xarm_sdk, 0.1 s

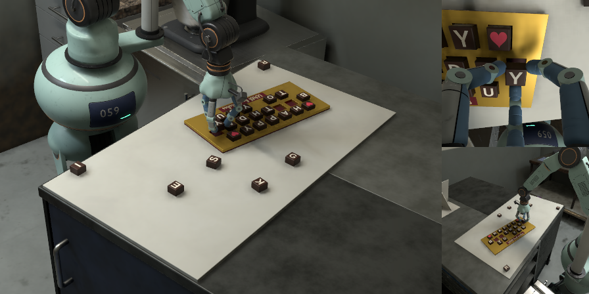R 441 140 974, 3 0 -100, -39 -92 -1, 30, tips 0 -22 147, 21 12 147, -20 11 146. Base. Camera 1744 -713 1962, -69 46 -56, 54 84 3
arm.set_servo_cartesian([441.2, 140.3, 973.7, -179.3, -1.3, -22.7])
arm.set_gripper_position(180)
arm.move_thumb(0.0, -22.3, 146.6)
arm.move_index(20.9, 12.1, 146.7)
arm.move_middle(-19.7, 11.3, 146.3)
base.move(0.0, 0.0, 0.0)

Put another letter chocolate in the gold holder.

arm.set_servo_cartesian([441.3, 140.4, 973.8, -179.2, -1.0, -22.8])
arm.set_gripper_position(89)
arm.move_thumb(0.0, -18.2, 145.3)
arm.move_index(15.7, 8.0, 144.6)
arm.move_middle(-17.1, 9.6, 145.2)
base.move(0.0, -0.1, 0.0)
